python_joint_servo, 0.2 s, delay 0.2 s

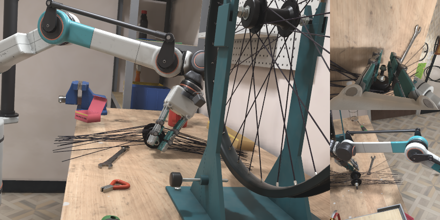R joints -16 63 100 -23 109 -121, 798 124 41, -22 -45 -86, -68 -57 47, 23. Torso joints 18. Camera 1303 -673 275, -52 84 -15, 84 54 10
arm.servo_j([-0.281, 1.105, 1.751, -0.409, 1.907, -2.111])
arm.gripper.move(0.023)
torso.move(0.018)

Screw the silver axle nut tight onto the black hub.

arm.servo_j([-0.227, 0.802, 1.952, -0.215, 1.524, -2.045])
